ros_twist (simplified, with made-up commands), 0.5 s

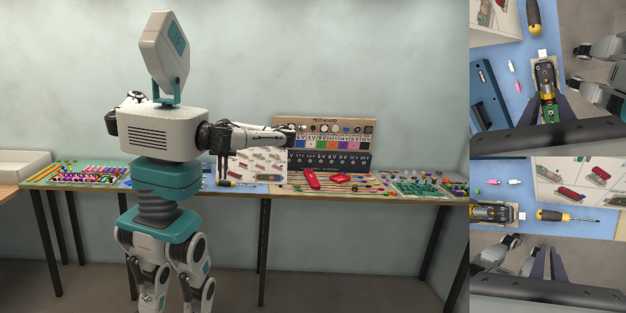R 320 -131 99, 0 0 -100, 28 -96 0, 12. L 329 90 73, 0 1 -100, -94 -34 -1, 36. Base. Camera -900 -672 712, 87 34 -35, 37 -93 2

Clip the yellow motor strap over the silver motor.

right_twist: {linear: {x: 0.000, y: 0.000, z: 0.000}, angular: {x: 0.00, y: 0.00, z: 0.00}}
right_gripper: {position: 0.013}
left_twist: {linear: {x: 0.002, y: -0.001, z: -0.048}, angular: {x: -0.01, y: 0.01, z: 0.02}}
left_gripper: {position: 0.000}
cmd_vel: {linear: {x: 0.000, y: 0.000}, angular: {z: 0.000}}
